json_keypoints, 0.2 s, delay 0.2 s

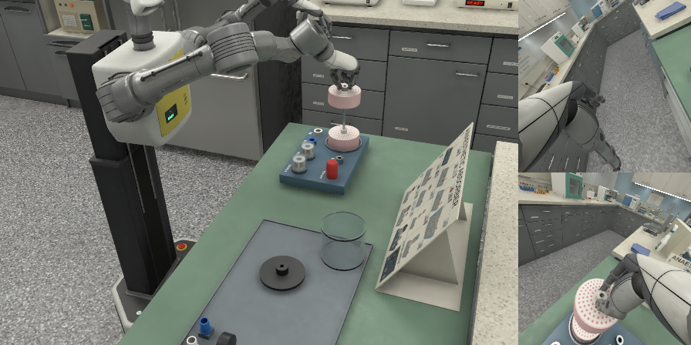R 636 180 254, -5 29 -95, 99 16 0, 6, tips 16 35 134, 19 65 136, 7 49 68, -12 46 60. L 443 540 275, -1 -1 -100, -93 -36 1, 104, tips 9 10 133, 25 -112 135, 7 -113 135, -11 -113 131. Base. Camera 888 -1304 954, -29 77 -56, 95 31 -7
{"right": {"points": [642.0, 144.4, 368.5, 623.1, 177.4, 254.0, 649.0, 181.6, 253.9], "thumb": [16.0, 34.6, 133.6], "index": [18.7, 65.4, 136.1], "middle": [6.9, 48.7, 67.6], "ring": [-11.6, 46.4, 59.9]}, "left": {"points": [444.1, 540.5, 394.5, 385.8, 517.6, 274.9, 501.2, 562.2, 274.1], "thumb": [8.8, 9.9, 133.1], "index": [24.9, -112.5, 134.8], "middle": [6.5, -112.6, 135.3], "ring": [-11.4, -113.2, 131.3]}, "base": [0.0, 0.0, 0.000]}

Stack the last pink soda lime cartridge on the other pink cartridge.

{"right": {"points": [644.3, 144.0, 363.3, 628.4, 177.5, 248.7, 648.2, 180.7, 248.7], "thumb": [21.0, 53.6, 127.6], "index": [20.5, 44.8, 127.9], "middle": [6.9, 48.3, 67.4], "ring": [-11.6, 46.4, 59.8]}, "left": {"points": [444.1, 540.3, 394.5, 385.8, 517.4, 274.9, 501.2, 562.0, 274.1]}}
